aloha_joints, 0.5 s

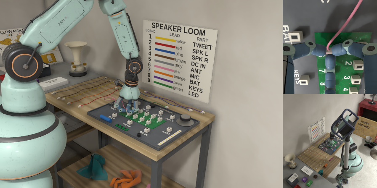R joints 17 38 117 28 25 -14, 405 -87 21, 1 18 -98, 87 -49 -8, 8, tips 0 -15 132, 12 5 132, -6 5 131. Torso joints 306. Base. Camera -413 -900 603, 69 61 -39, 67 -74 2
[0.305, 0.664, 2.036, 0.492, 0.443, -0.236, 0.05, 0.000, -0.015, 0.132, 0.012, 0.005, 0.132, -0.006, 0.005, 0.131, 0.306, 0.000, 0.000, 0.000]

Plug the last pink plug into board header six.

[0.279, 0.652, 2.044, 0.325, 0.398, -0.058, 0.00, 0.000, -0.005, 0.126, -0.002, -0.005, 0.120, -0.004, 0.003, 0.128, 0.306, 0.000, 0.000, 0.000]
